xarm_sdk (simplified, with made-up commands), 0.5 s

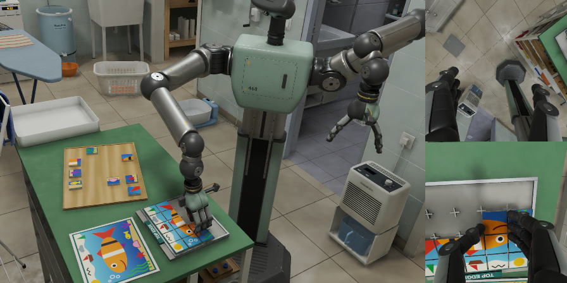R 588 -156 42, -3 12 -99, 69 72 6, 39, tips 0 -29 145, 23 28 147, 0 28 147, -23 28 147. L 454 305 381, 0 0 -100, 0 -100 0, 126, tips 0 76 145, 23 -74 147, 0 -74 147, -23 -74 147. Base. Camera 1637 46 1003, -85 -14 -51, -20 98 7
right.set_servo_cartesian([588.2, -156.4, 42.3, 176.4, -5.9, 136.7])
right.set_gripper_position(265)
right.move_thumb(0.0, -29.2, 145.1)
right.move_index(23.0, 27.7, 146.8)
right.move_middle(0.0, 27.8, 147.0)
right.move_ring(-23.0, 27.7, 146.6)
left.set_servo_cartesian([453.7, 305.4, 381.2, 179.9, 0.1, 0.0])
left.set_gripper_position(850)
left.move_thumb(0.0, 75.7, 144.9)
left.move_index(23.0, -74.1, 146.5)
left.move_middle(0.0, -74.1, 146.5)
left.move_ring(-23.0, -74.1, 146.5)
base.move(0.0, 0.0, 0.0)

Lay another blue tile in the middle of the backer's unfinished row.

right.set_servo_cartesian([567.1, -205.2, 71.2, 177.0, -5.6, 142.4])
right.set_gripper_position(266)
right.move_thumb(0.0, -29.4, 145.0)
right.move_index(23.0, 27.1, 146.9)
right.move_middle(0.0, 28.0, 146.9)
right.move_ring(-23.0, 27.9, 146.6)
left.set_servo_cartesian([453.6, 305.8, 381.1, 180.0, 0.0, 0.0])
